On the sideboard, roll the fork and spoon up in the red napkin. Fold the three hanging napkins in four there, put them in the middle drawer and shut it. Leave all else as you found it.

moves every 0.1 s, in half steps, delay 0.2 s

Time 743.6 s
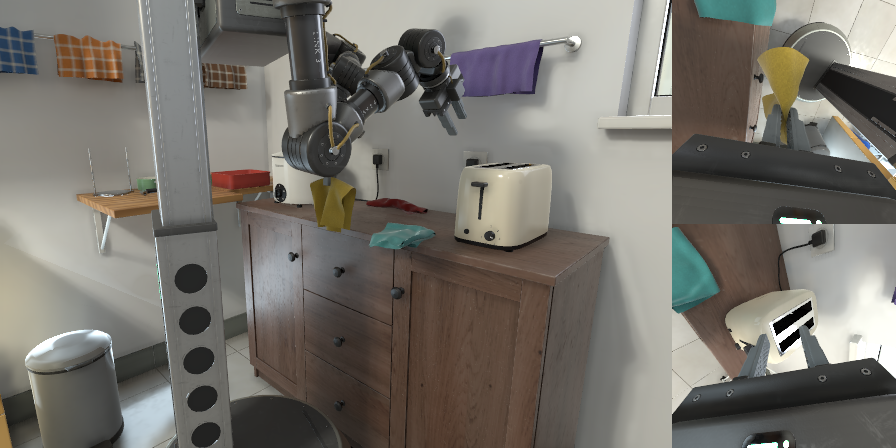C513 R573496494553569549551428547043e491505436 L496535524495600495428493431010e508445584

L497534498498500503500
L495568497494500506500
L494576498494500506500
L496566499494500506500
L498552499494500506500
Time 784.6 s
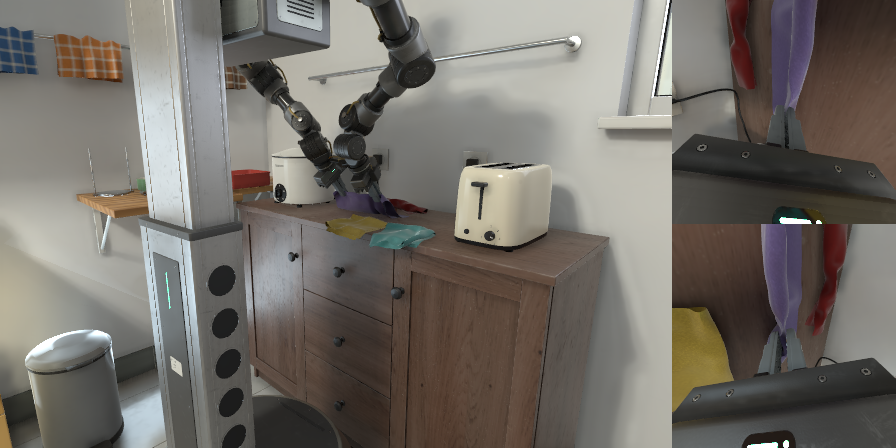C513 R534552571545578543538439570009e548456515 L507553599545578543437562453002e439454606

R495510497502502501500 L493510496500498500500
R491522492503506502500 L489522491499498497500
R489526488506506502500 L489526488499498497500e489526491
R491526489508506503500 L491524489499496497500e482530491
R491524492505508503500 L491524492499496497500e486528488
R491526492505508503500 L493524493501496496500
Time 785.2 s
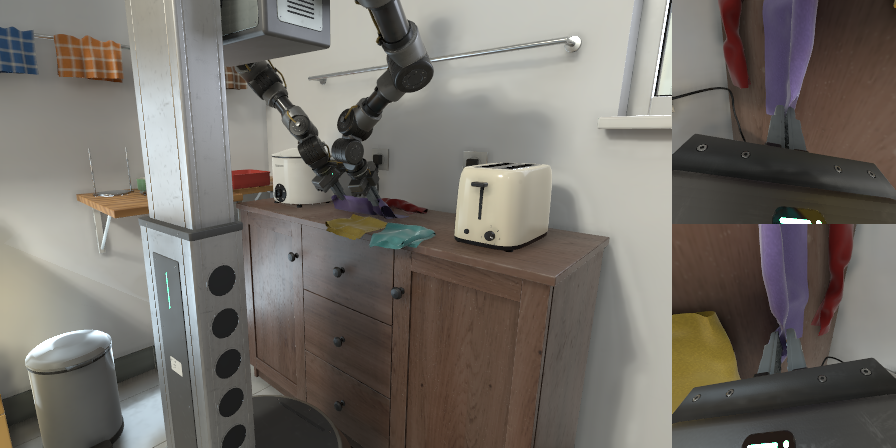C513 R533556569545578544541438567009e546460514 L506556597545578544439563452002e438457605

R493524493505506503500 L493524493499498494500
R494524494505506503500 L493524493498498496500e493520488
R495514497 L496514495e493516493
hold
L500500500
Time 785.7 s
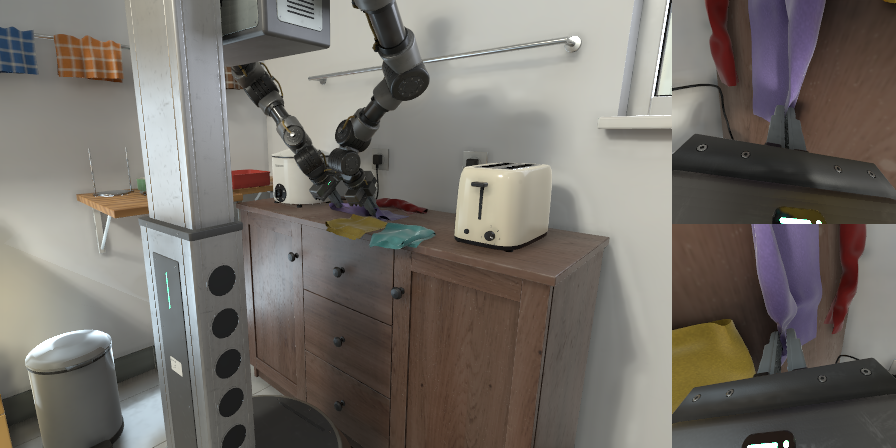C513 R531563567546577545547436561009e543465512 L503563595546577544442564449002e436464602

hold
hold
hold
L501500498
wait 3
R505498503503506502510 L505498503500498500510
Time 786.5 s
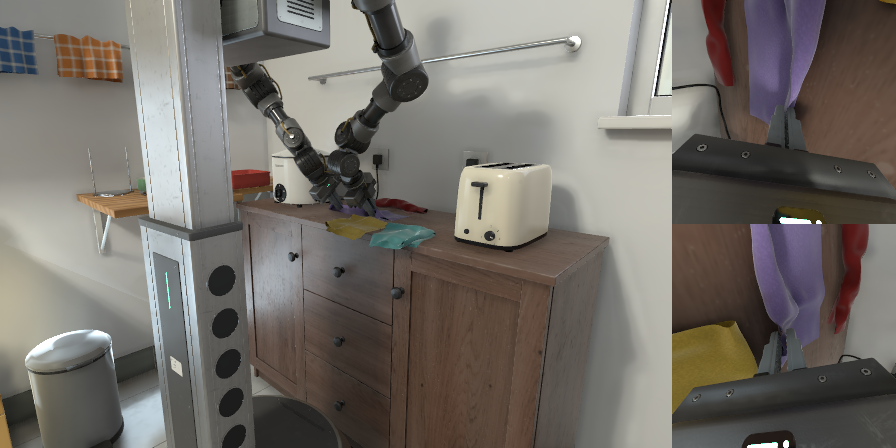C513 R531563567546577545547436561009e543465512 L503564595546577544443564449002e436464602

R507494507506510506513 L507494507498496499520
R507494504507510507500 L506492506497496498500
R503494502506510506500 L502494504498496499513
R498494499 L498494499
R493494496502502501500 L494494494
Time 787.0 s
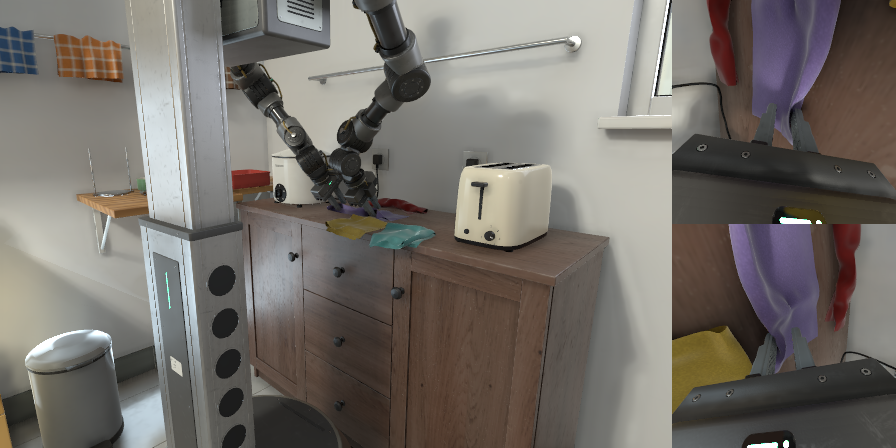C513 R532563568546577545553436555022e544465512 L505563596546577544444564447023e435464602

R491494489 L489494491
R487494487500500500504 L489494488500500500503
R487492487 L487494487
R487490487500500500507e500500500 L486490486500500500503
R487482487 L486480486
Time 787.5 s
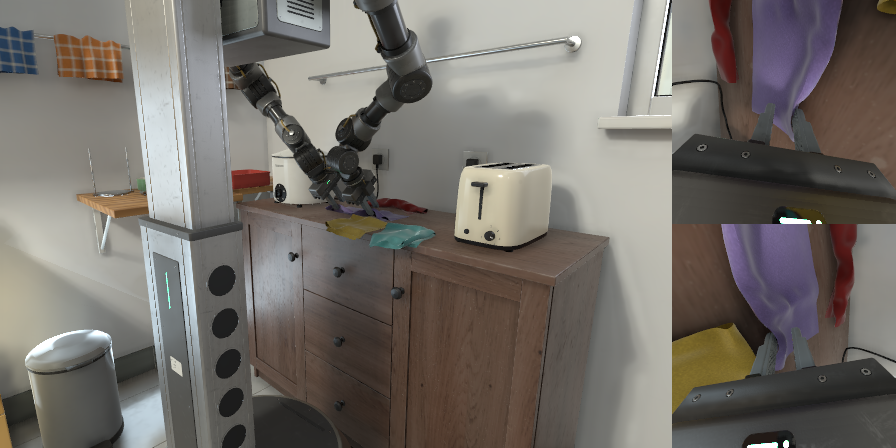C513 R530561566546577545555436553023e545466510 L503561594546577545445564447026e434464602

R484470487500500500503 L487468487500500500503
R486456486 L486456488
R487448487 L489448488
R493466493 L494466491
R498488499 L498488496
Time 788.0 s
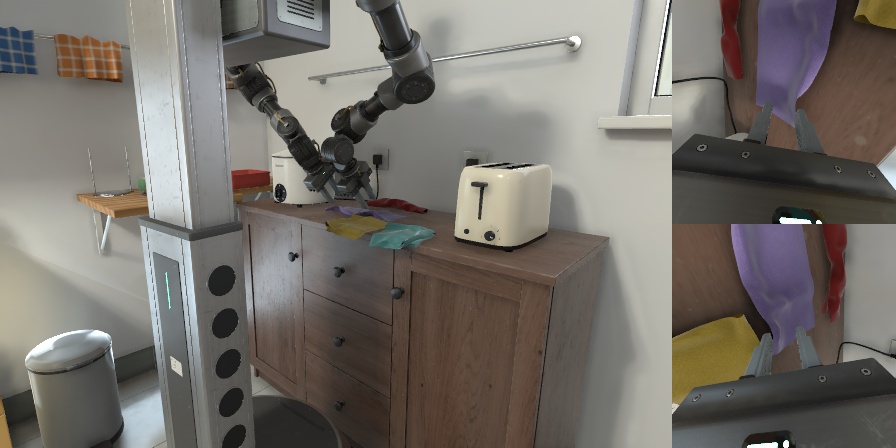C513 R526553563546577545555436553032e548466508 L499553590546577545445564447032e431461605

hold
hold
hold
hold
R505492489501500498500 L503498495494494498503
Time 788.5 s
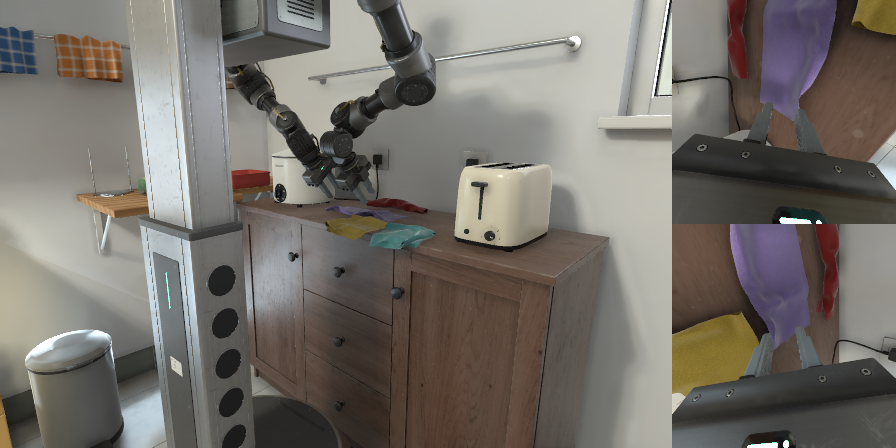C513 R525550562546577545555436553032e549468507 L498550590546577545445564446032e428460607

R510486481 L506498494489486498504
R514484478501500498500 L508498496488482499500e483528486
R513484480501500498503 L509496494487482501505e487530484
R513486480501500498500 L510496492487482501500e486532481
R513486480501500498500 L507498493488482499500
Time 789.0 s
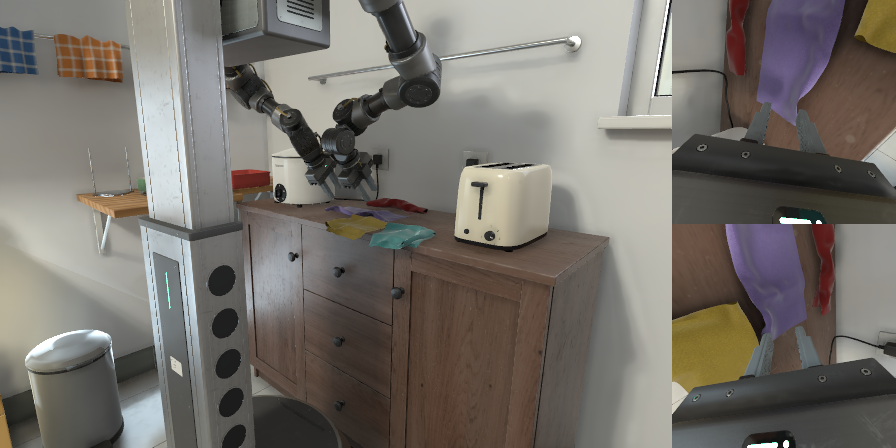C513 R527547559547576545554435553032e551469503 L499549589542580544451560437039e426464605

R513484480502500497500e514522464 L507498493488484499500
R512486479e511528457 L509498494487484498505
R514486478e509528458 L509498494487482498500
R513486480504500498500e508524459 L506498494487482501500
R512488479e509524458 L506500494487484501500
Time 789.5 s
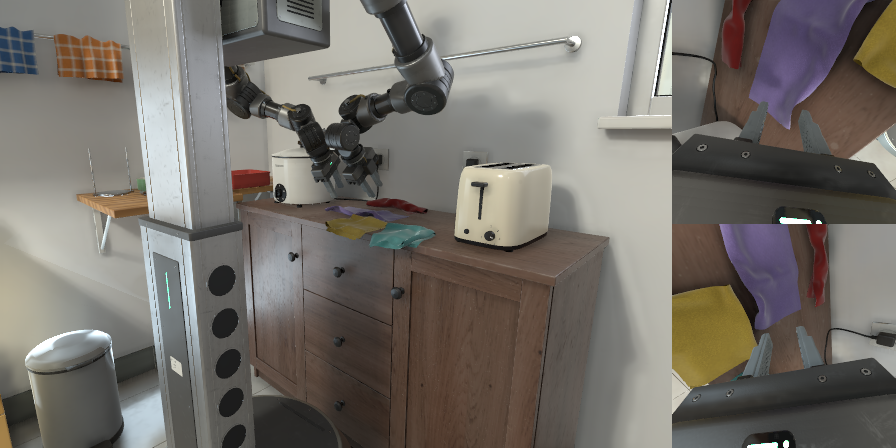C513 R531543553548575546553434552035e555474495 L502549587536585540463552423044e423472600

R513486480502500497503e507524457 L509498494488482499504
R513488480e506520458 L509498494488482499500
R512488479501500498500e508516462 L506500494488482499503
R512488479503500499500e509512465 L506500494487484501500
R510488481504500498500e510508466 L508498496487484501500
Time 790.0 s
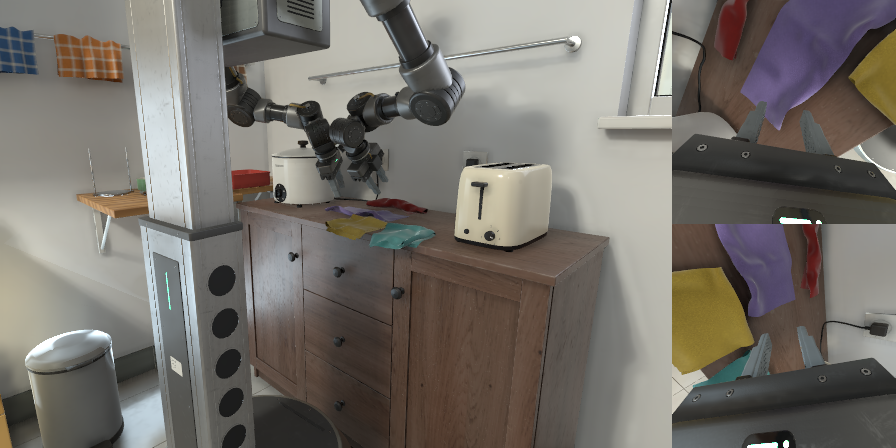C513 R534539548549573548552432551038e557480484 L504548586529589535476542412051e424478593

R512492479e512506467 L507500493488482499500
R512490482502502497500e513502473 L506500494488482499504
R512492479 L508498496488482499500
R510492481501500498503 L508500496487484501500
R510492481502498497500 L506500494487484501500
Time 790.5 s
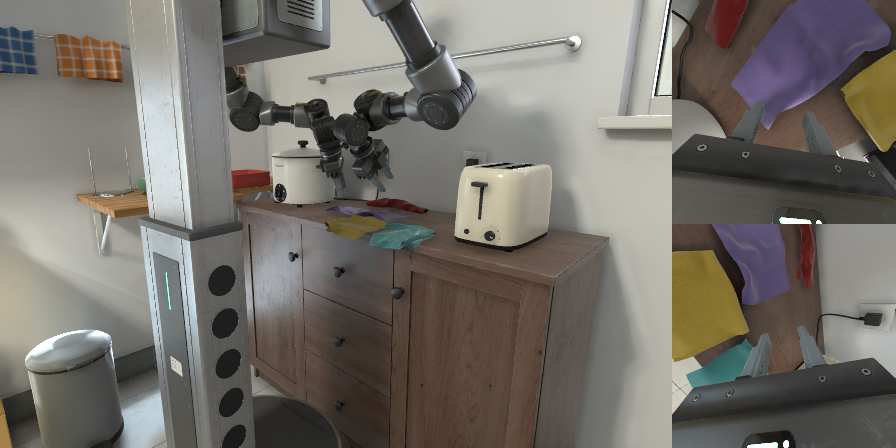C513 R537536542551571549551430549038e560482475 L505548584524593528491531405055e428482588

R510492481504500498505e520488487 L506500494488482499505
R510494481504500498500e520486487 L506500494488482499500
R512492479502500497508e517492485 L508500496488482499500
R514492471503500495500e518492481 L509500494489478502500
R519490464506500494511e520488480 L512502489488472504503
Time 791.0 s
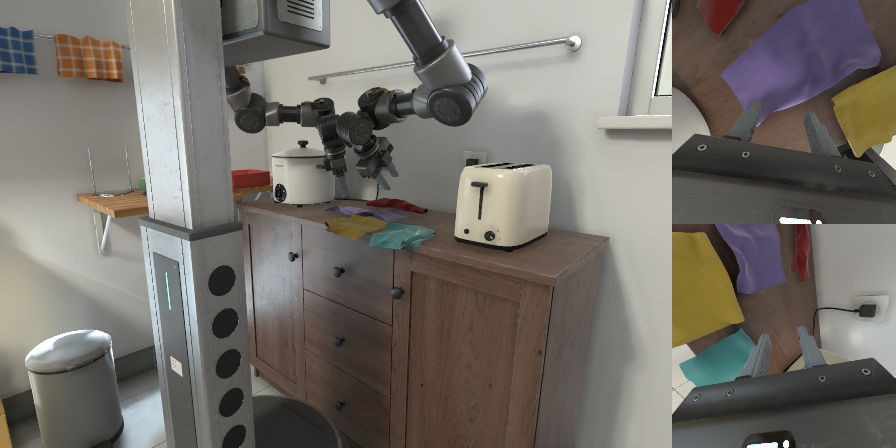C513 R540535537552569551549427548038e564480470 L507548583520596521506520402060e432484584

R521488461507500493500e525482483 L515504488488470507500
R519490460507500493503e528476487 L517506489488470507500
R519492460507500493500e525480488 L515510488489468505500
R518492462507500493504e518486483 L512512489489468505504
R516494461504500493500e513492480 L512514489489470505500
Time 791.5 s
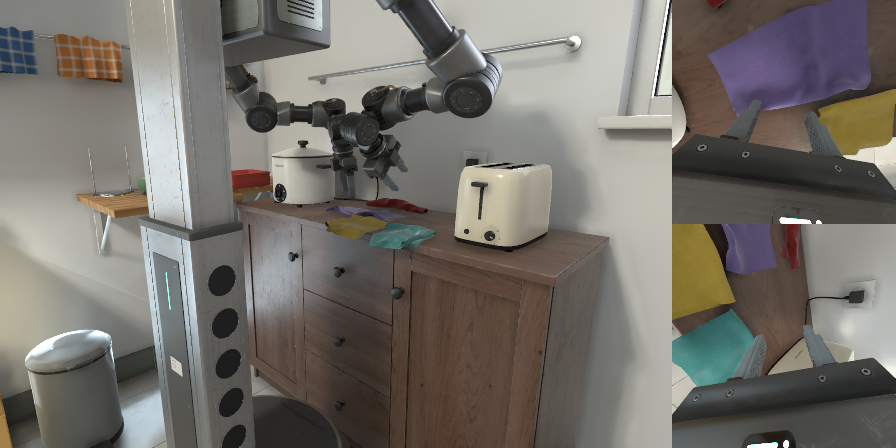C513 R545532527556563555545422544052e570476465 L511550580511598514531510406063e441483579

R515496462504502493500 L514514490489470505500
R510498478 L511516491489470505500
R504500493501500498500 L509516494489470505503
L507516497488470504500
L503516499489472505500
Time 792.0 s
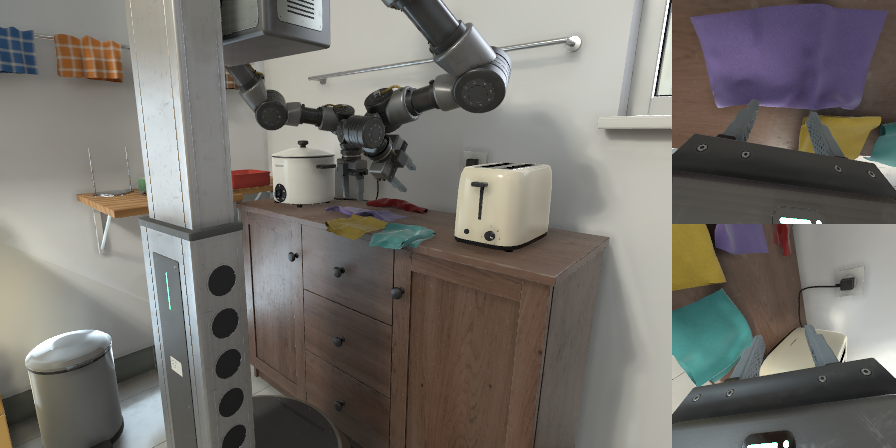C513 R549531519559558557541418540056e574474461 L514554577503600506557503418070e449482575

L501518498493482503500
L500520500
L498522499
L498524499
L500526500500500500500
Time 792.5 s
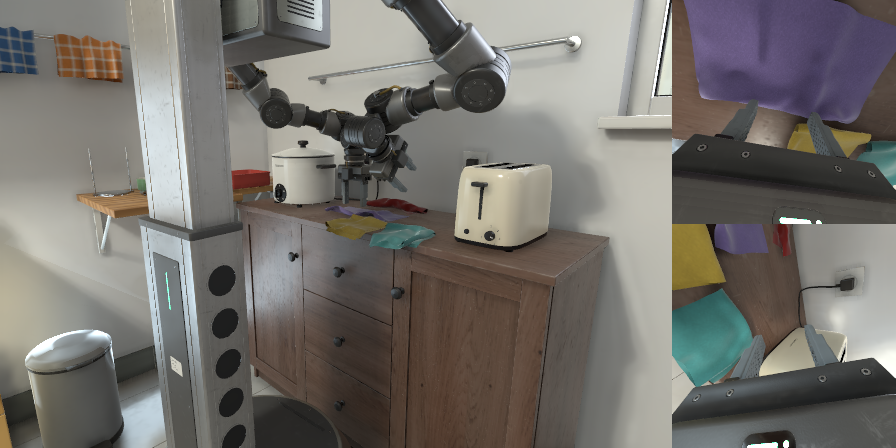C513 R549531519559557557541418540056e574474461 L515560577500600500570500428070e452481573

L499524502
L500514500
hold
hold
hold
